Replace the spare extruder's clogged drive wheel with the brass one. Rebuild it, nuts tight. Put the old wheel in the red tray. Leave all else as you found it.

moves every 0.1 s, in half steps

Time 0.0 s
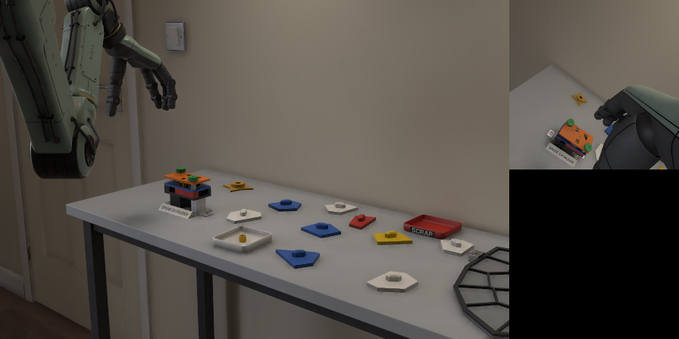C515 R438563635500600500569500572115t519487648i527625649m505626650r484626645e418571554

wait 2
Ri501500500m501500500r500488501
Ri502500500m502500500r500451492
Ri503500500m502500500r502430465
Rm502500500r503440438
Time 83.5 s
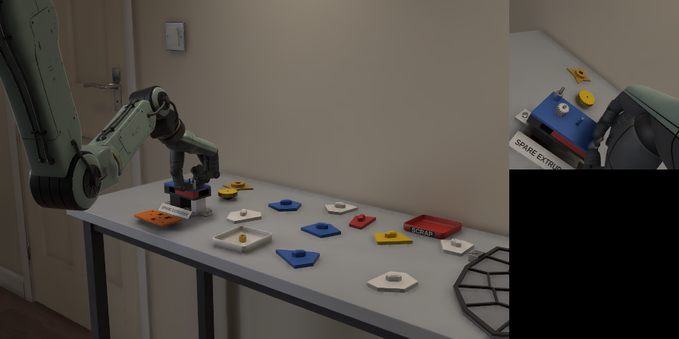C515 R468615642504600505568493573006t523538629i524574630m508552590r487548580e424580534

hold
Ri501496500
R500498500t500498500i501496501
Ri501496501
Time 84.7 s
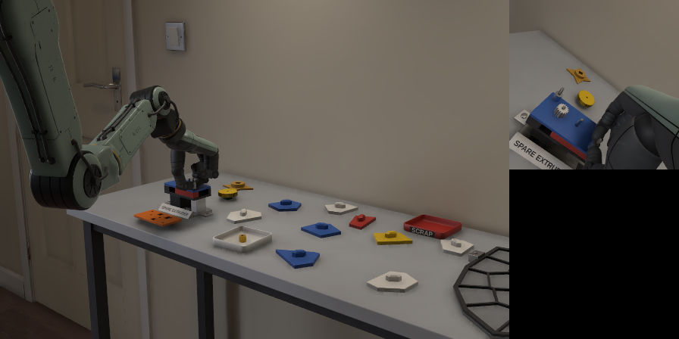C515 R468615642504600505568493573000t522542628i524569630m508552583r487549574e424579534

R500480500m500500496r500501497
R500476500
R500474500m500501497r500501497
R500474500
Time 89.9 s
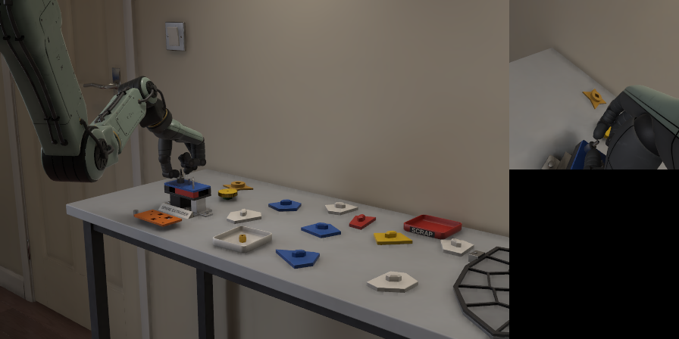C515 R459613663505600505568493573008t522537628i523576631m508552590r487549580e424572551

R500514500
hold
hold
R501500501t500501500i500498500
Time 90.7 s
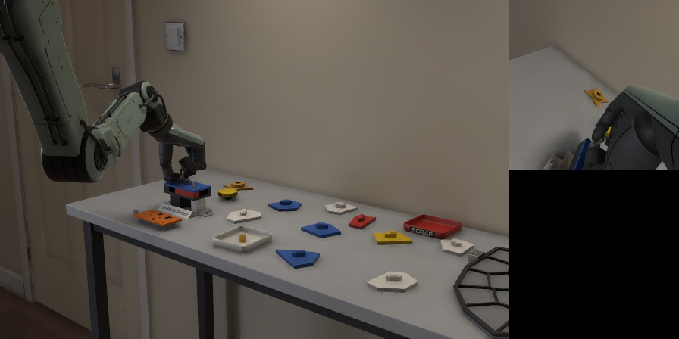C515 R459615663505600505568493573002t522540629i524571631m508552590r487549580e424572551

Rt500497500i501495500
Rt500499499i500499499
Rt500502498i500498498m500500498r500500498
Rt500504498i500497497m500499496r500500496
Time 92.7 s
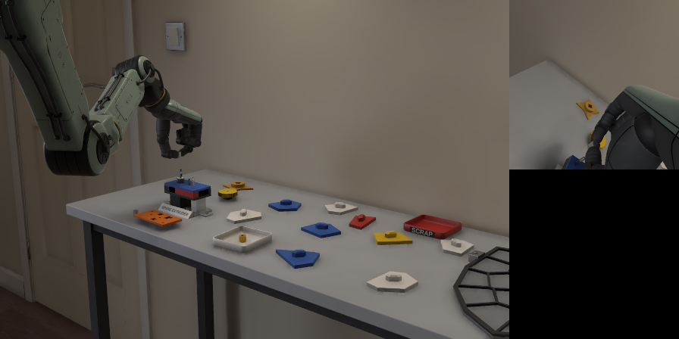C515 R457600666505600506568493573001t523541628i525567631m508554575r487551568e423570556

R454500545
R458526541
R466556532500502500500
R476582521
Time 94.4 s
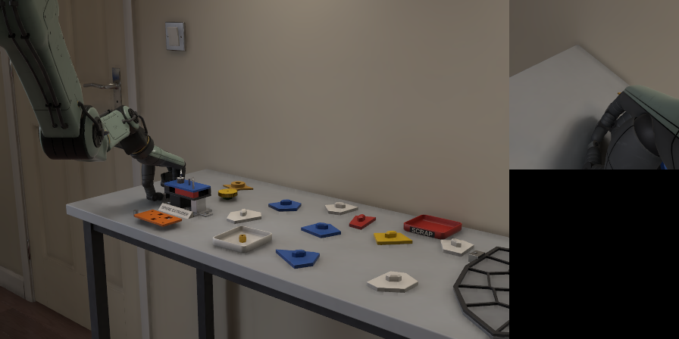C515 R445631677505600505569493572001t522541628i524568631m508554575r487551568e419565564

Rt500499500
Rt500499500i500501500
R500498500t500499500i500501500
R500488500t500495500i499506499m500500501r500500501
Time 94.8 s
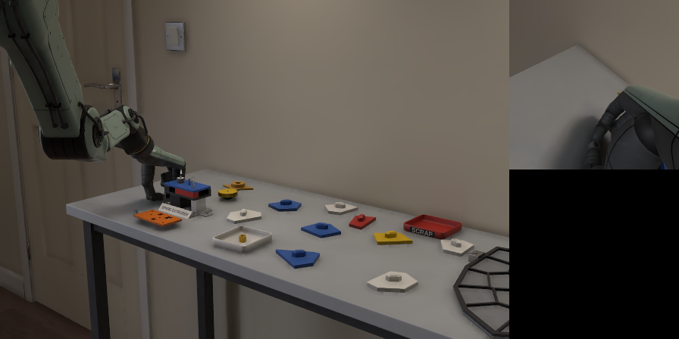C515 R445631677505600505569493572003t522539629i524569631m508554575r487551568e419565564

R500474500500502500500t500495500i499507499m500499506r500498505
R500458500500506500500t500497500m500498509r500497508
R501442499500510500500t500501500i500502500m500498509r500497508
R504424496500514500500m500500507r500499506
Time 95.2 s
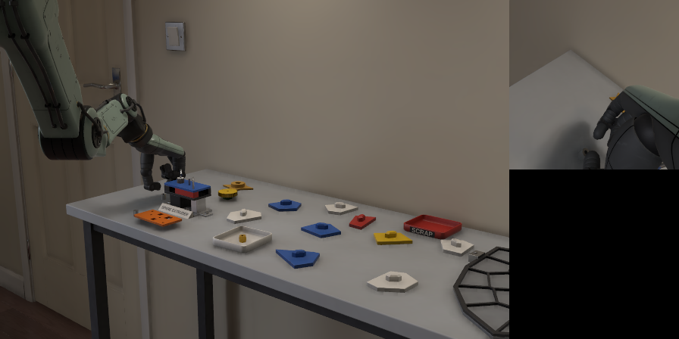C515 R445624677505600505571493570010t522535629i524576630m508552582r487549574e419565564

R507410490500520500500m500501505r500500504
R513408479500524500500
R521414471497526500500m500500502
R529440459497528500500
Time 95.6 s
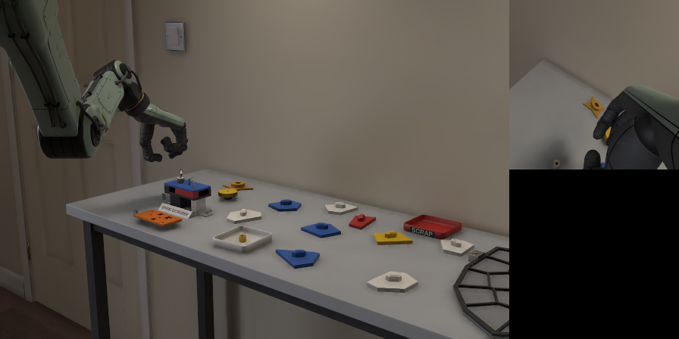C515 R448602673506600505583493556009t522537629i524576630m508553589r487548579e418564565

R534466450499530499500
R537490444499532499500
R537504447497530500500
R532522456497522500500
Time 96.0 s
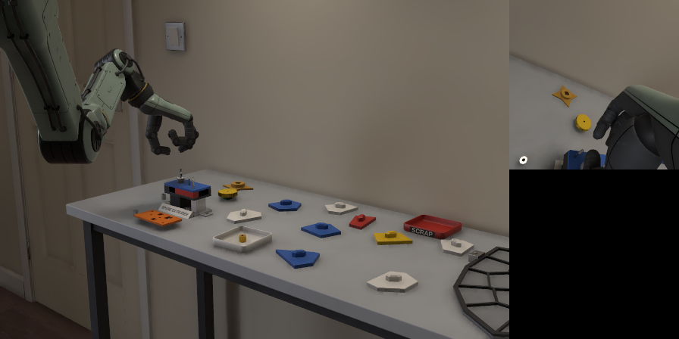C515 R455598662506600503592493538008t522537629i524576630m508552589r487548579e419567562

R525536466499514499500
R513546482
R503552494
R499544499
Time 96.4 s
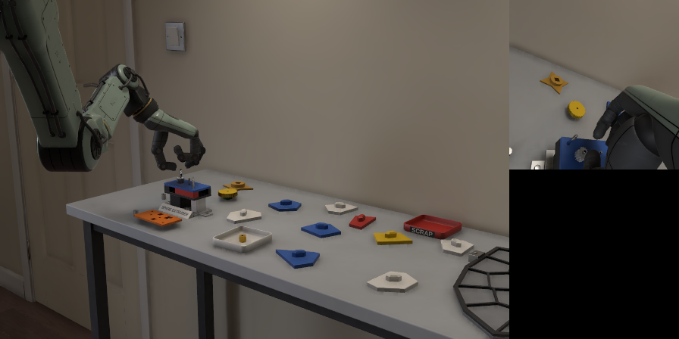C515 R459608656507600502595493530008t522537629i524576630m508552589r487548579e420569557

R500530500
R500524500
R501524499
R500514500
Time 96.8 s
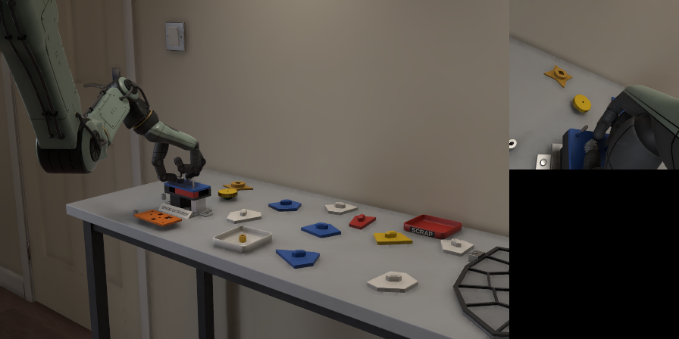C515 R459614656507600502595493530008t522537629i524576630m508552589r487548579e420570557

R500504500
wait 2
Rt500503500i500497500
R503500500t500504500i500495500
hold
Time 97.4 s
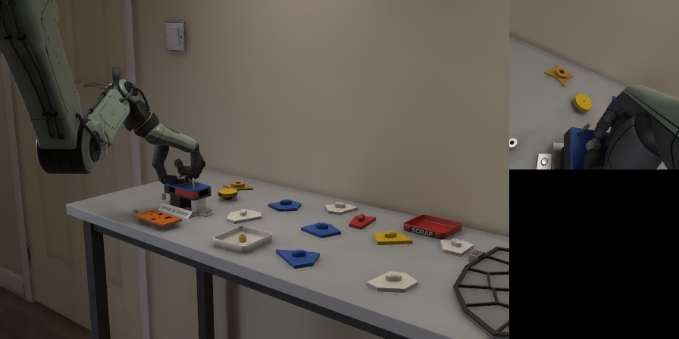C515 R459615656507600502595493530006t522538629i524574630m508552589r487548579e420570556

Rt500498500i501495500
Ri501495500
R501500501500502500500t500499500i500499500
Rt500502499i500499499m500500499r500500499
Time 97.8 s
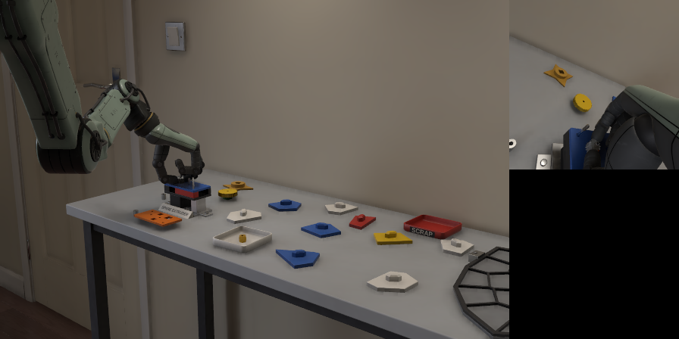C515 R459615656507600502595493530004t522537629i525569631m508552589r487548579e420570557

Rt500505498i500498498m500500496r500500496
hold
Rt501505498i501496498m500500496r500500496
Rt501504499m500500496r500500497
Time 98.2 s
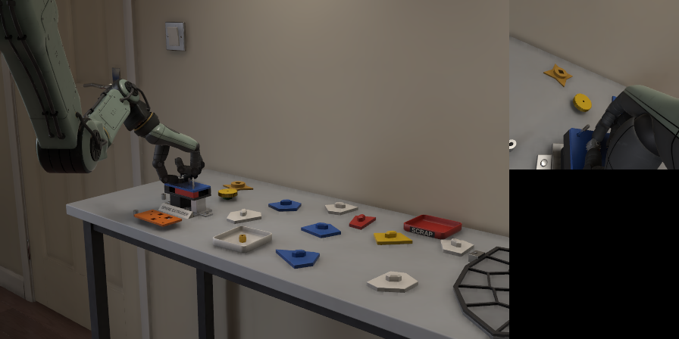C515 R459615656507600502595493529003t522539628i524569630m508552585r487548575e420570557

Rm500500496r500500497
R500498500m500500496r500501497
R500488500m500500496r500501497
R500478500m500500496r500501497
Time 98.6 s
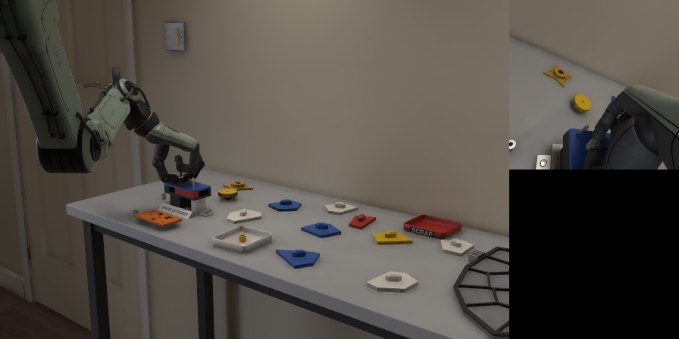C515 R459614656507600502595493529002t522539628i525569630m508552580r487549571e420570557

R500474500
R500472500m500501497r500501498
R500458500
R496448499
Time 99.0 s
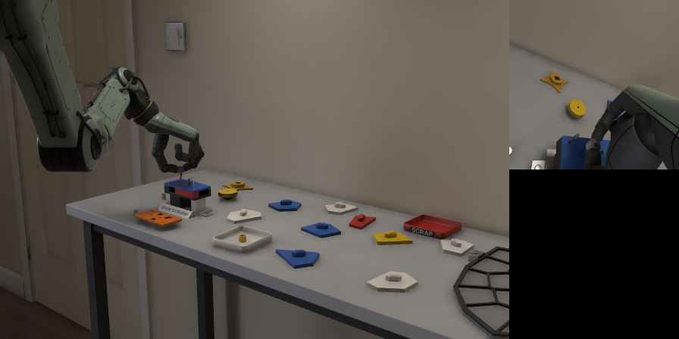C515 R459607656507600502595492529003t522539628i525569630m508553576r487550569e420569558

R477450496r500502499
R454462491
R426478487
R408492482
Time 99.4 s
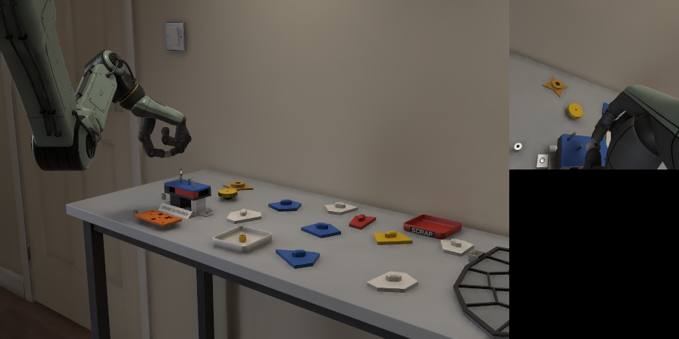C515 R449598655507600502595492529003t522539628i525569630m508553576r487552568e416569558

R408508482
R420526485499502501500
R438558488
R456584493
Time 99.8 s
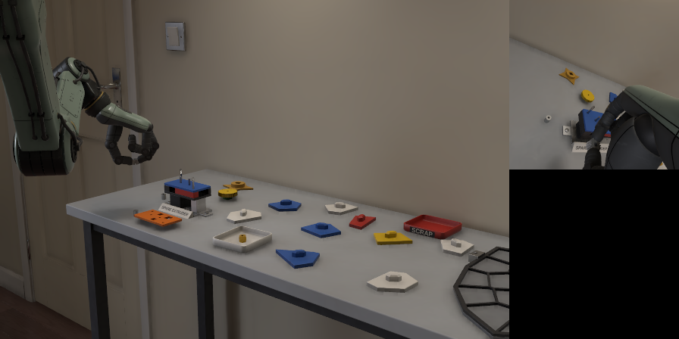C515 R431604652507600502596492528003t522539628i525569630m508553576r487552568e409571555

R470598495
R483598498
R491580498
R499558499
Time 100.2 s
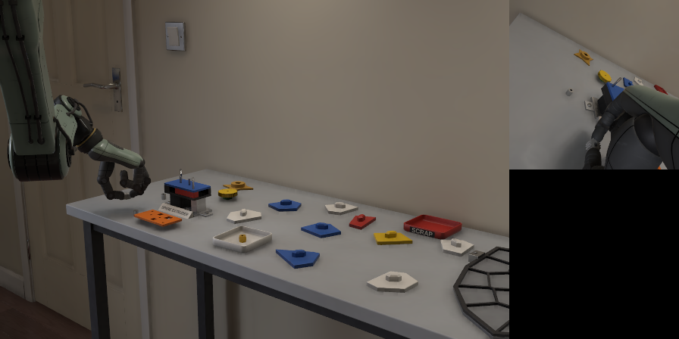C515 R427625651507600501596493528003t522539628i525569630m508553576r487552568e408572552

R501538499
R500522500
R500510500
hold
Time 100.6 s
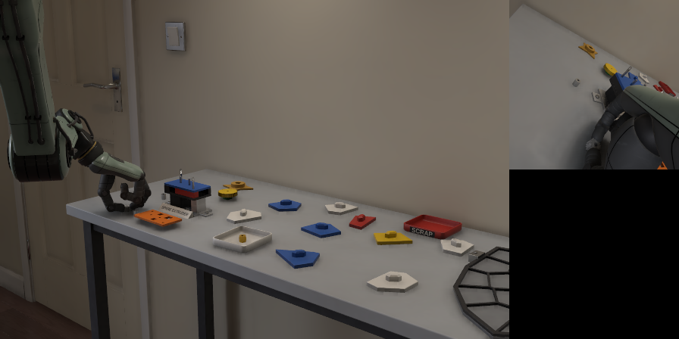C515 R426631651507600502596493528003t522539628i525569630m508553576r487552568e408572552

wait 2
Rt500502499i500498499
Rt499500500i500499500
Rt500499500i500501500
hold
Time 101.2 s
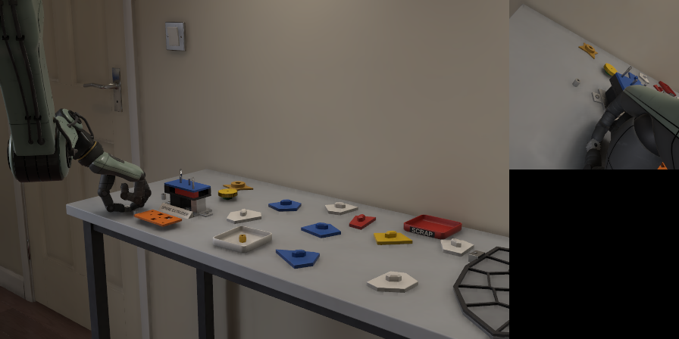C515 R427631651507600502596493528004t522538629i525569630m508553576r487552568e408572552

Rt501499500i500501500
R500498500t500498500i500502500
R500488500t500495500i499505499
R500476500i500505500m500500501r500500501
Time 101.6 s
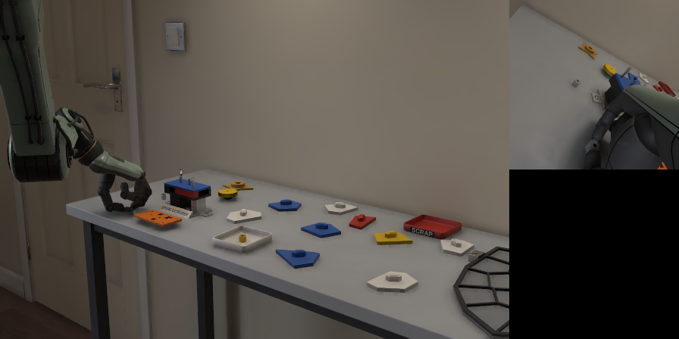C515 R427630651507600502596493528008t522536628i524572630m508553576r487552568e408572552

R500464500t500499500i499505500m500499506r500498505
R500452500t500502500m500500507r500499506
R500432500m500500507r500499506
R500416500m500500507r500499506
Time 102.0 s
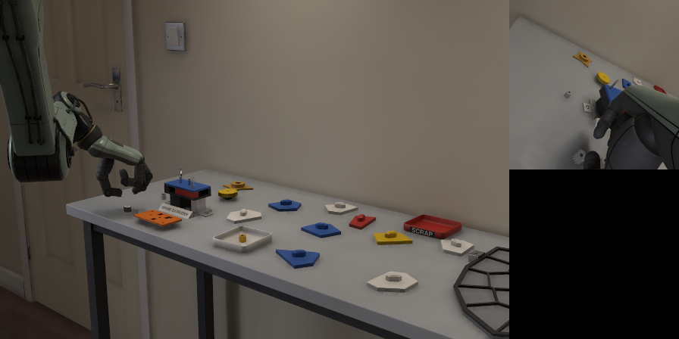C515 R427619651507600502596493528011t522535628i523577630m508553583r487551574e408572552

R501412501m499499506r500498505
R501418501m499500505r500498504
R500436500
R500458500m500500501
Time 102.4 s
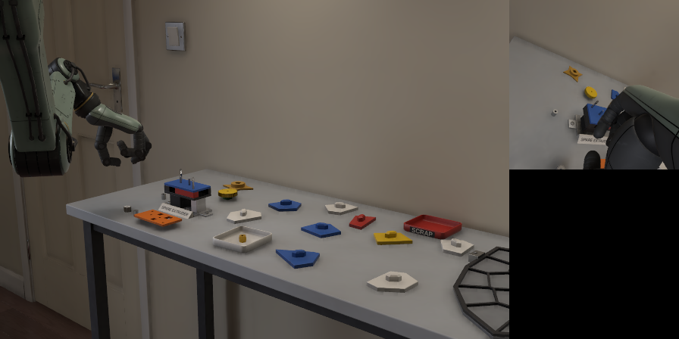C515 R427601651507600502596493528010t522535628i523577630m508552589r487548579e407570555

R500480500r500500501
hold
hold
Ri500500501
Rt501497505i499505507m500500505
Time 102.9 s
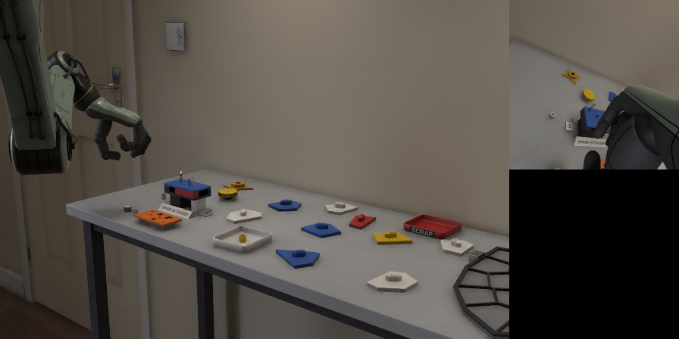C515 R427599651507600502596493528010t522535629i523578631m508552589r487548580e407570556

Rt500484516i497519517m499503524
Rt500470520i503535518m498528549
Rt499462514i506536511m498565553
Rt498468504i505525502m500563534
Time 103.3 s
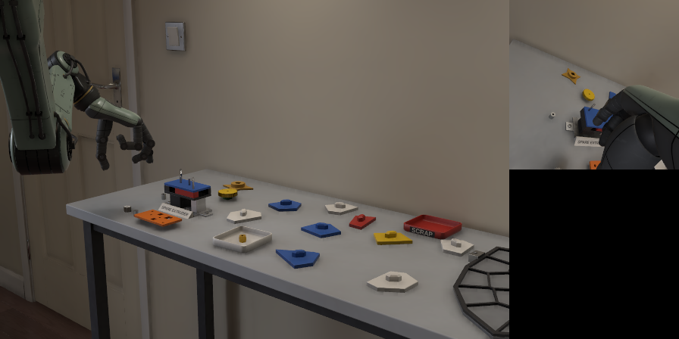C515 R427599651507600502596493528086t522500650i526617651m505594647r487548580e407570556

Rt498482499i506510500m502546510
Rt498491498i504506499m503519500
hold
hold
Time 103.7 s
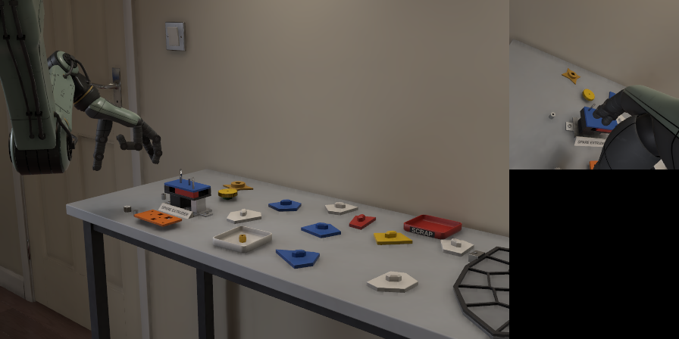C515 R427599651507600502596493528115t519487647i531625649m508625650r487548580e407570556

R508490500500498500500t500506501i500498501m500498500
R518482500500496500500t500510501i500494501m500494500
R528484501499490501500t500512501i500491501m500491500
R540488503499486501500t500511500i500490500m500489500
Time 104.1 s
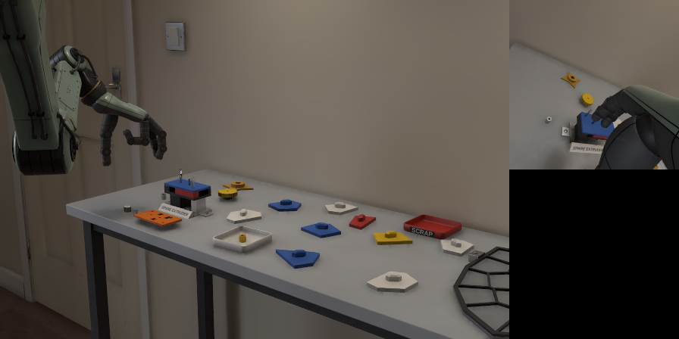C515 R430596651506600502594494532103t520497649i531619650m508619650r487548580e409570556

R547492504500480503500t500510500i500491499m500489500
R551496503500474503500t500511500i500490500m500489500
R561498504497472503500t500507500i500490500m500489500
R568500505497472503500t500506500i500489500m500495500
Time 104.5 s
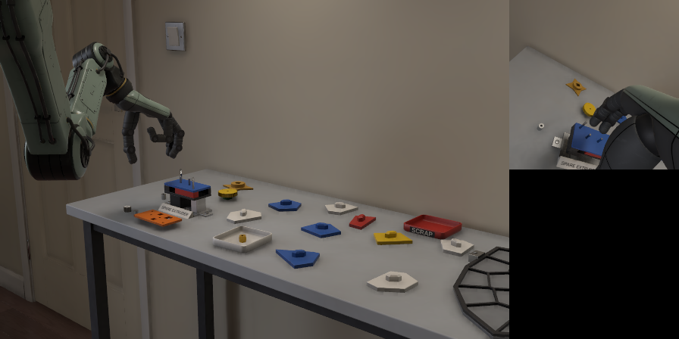C515 R444595652503600501586497552075t520510649i530604650m508604650r487548580e415572553

R568500505500472503500t500504500i500496500m500495500
R563502505500474503500i500496500m500496500
R553504504500476503500t500505500r500500499
R543508503499478501500t499500500i500499500m500499500r499500500
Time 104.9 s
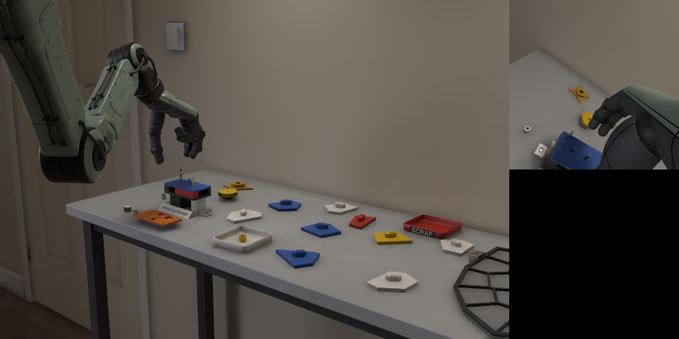C515 R457596653501600500574499568066t520514649i530599650m508600650r487548579e423573551

R537518504499484501500t500504500i500498500m500497500r500500499
R533528502500490500500t500499500i501500500m500499500r500500501
R518538500500494500500
R506546500
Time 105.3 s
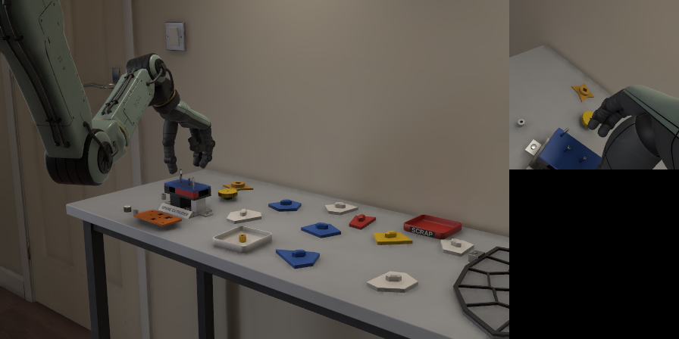C515 R463603653500600499568501573065t519514649i531599650m508598650r486548580e426573549

R500542500
R499534499i499500500
R500526500
R500522500
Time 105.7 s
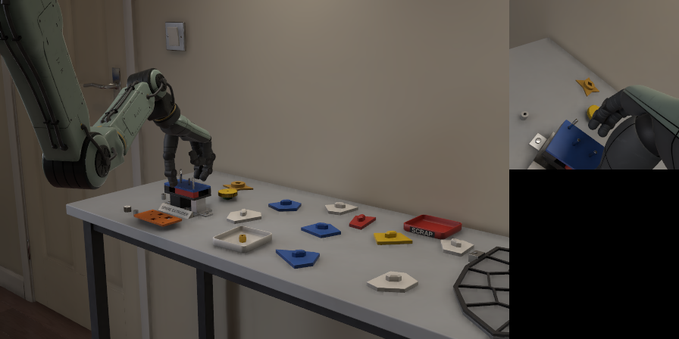C515 R463609653500600499568500573066t519514649i531599650m508598650r486548580e426574547

R500520500
R499520499
hold
R500502500
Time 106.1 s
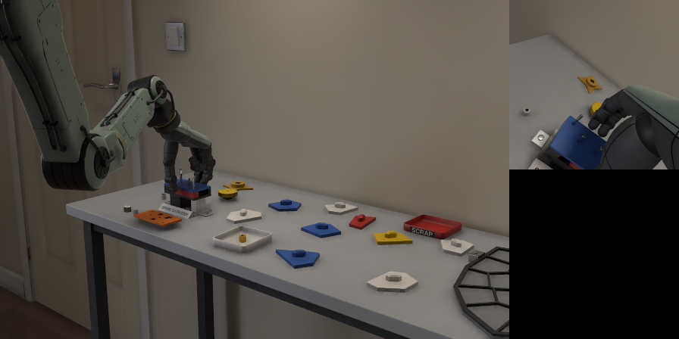C515 R463613653500600500568500573066t519514649i530599650m508598650r486548580e425575546

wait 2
Rt500502500i500498500m500498500
Rt500505500i500495500m500495500
Rm500495500
Rt500505500i500495500m500495500
Rt500504500i500495500m500495500
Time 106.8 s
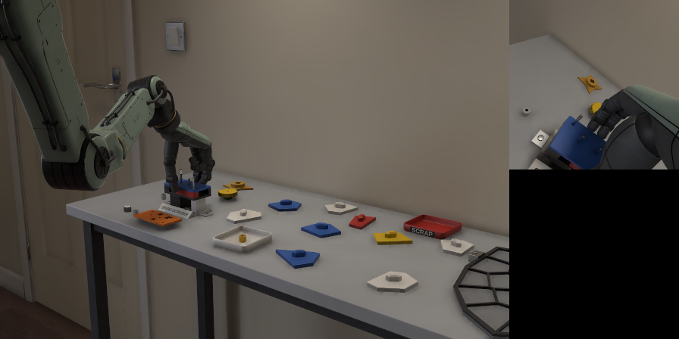C515 R463613653500600500568500573056t520518649i530594650m508593650r486548580e425575546

Rt500504500i500495500m500495500
Rt500499500i500499500m500499500
Rt500504499i500499499m500499499r500500499
Rt500508499i500497499m500497499r500500496
Rt501511499i500495500m500495499
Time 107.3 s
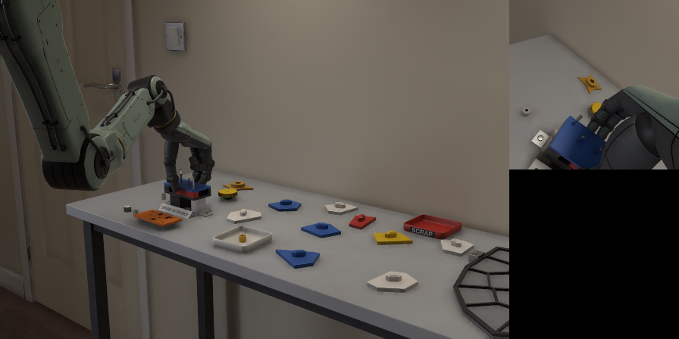C515 R463613653500600500568500573053t520520648i531592650m508592650r486548579e425575546

Ri500495500r500500496
Rt501510499i500494500m500494499r500500497
Ri499494499r500500497
Rr500500497
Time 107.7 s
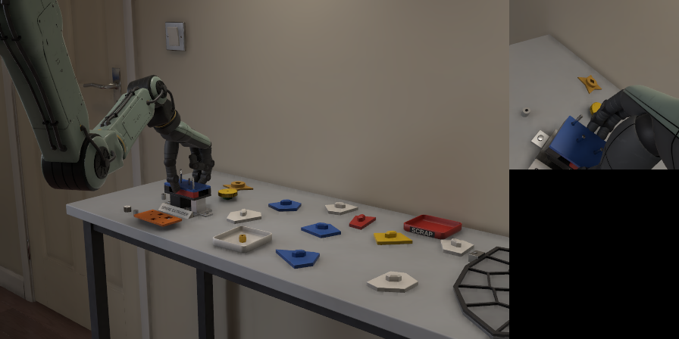C515 R463613653500600500568500573052t520521649i531591650m509591650r486548574e425575546

Rr500501497
R500490500
R500480500r500501497
R500474500
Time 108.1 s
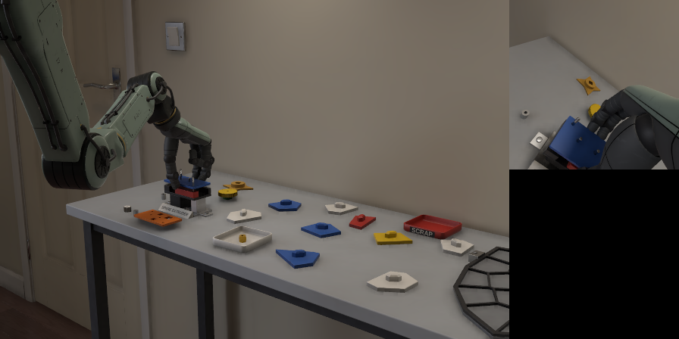C515 R463610653500600500568500573052t520520649i530591650m509591650r486550570e425575547

R500472500r500501497
R500472500
R500472500
R500466500r500501499
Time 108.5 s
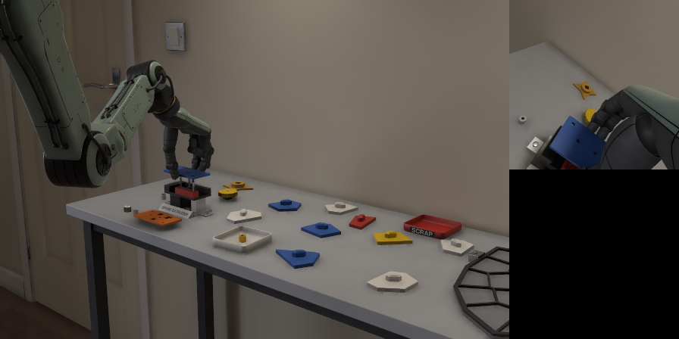C515 R463605653500600500568500573052t520520649i530591650m509591650r486550568e426574548

R503458503
R515458513
R533464529
R554476551
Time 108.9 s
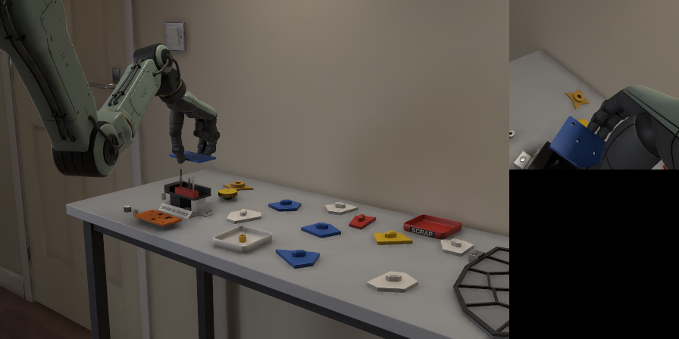C515 R468595658500600500568500573052t520520649i530591650m509591650r486551567e428571554

R569490567
R572500573500502500500
R569506567
R551512548
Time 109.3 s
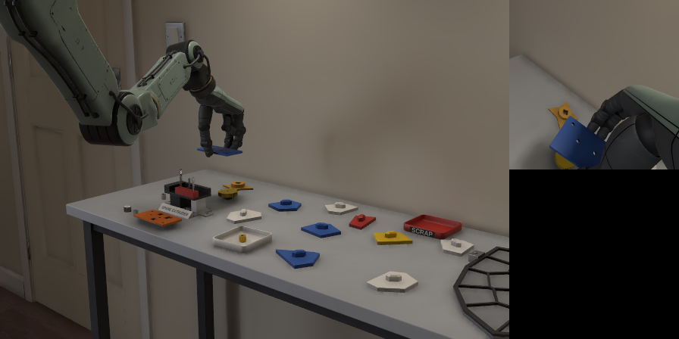C515 R482596671500600498569501572052t520520649i530591650m509591650r486551567e437559568

R530518530
R513514512
hold
hold
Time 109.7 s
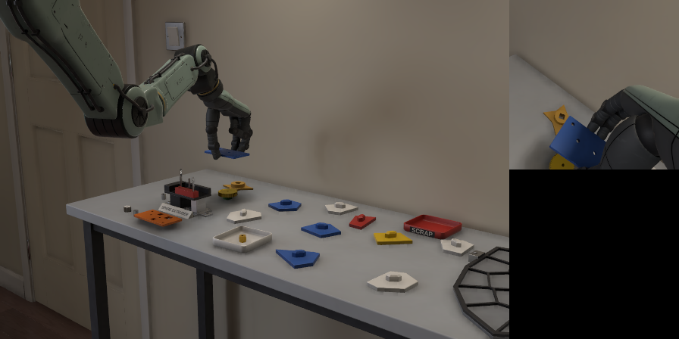C515 R486598675500600499569501572052t520520649i530591650m509591650r486551567e439556571

R500500500503500500500
hold
hold
R500520500
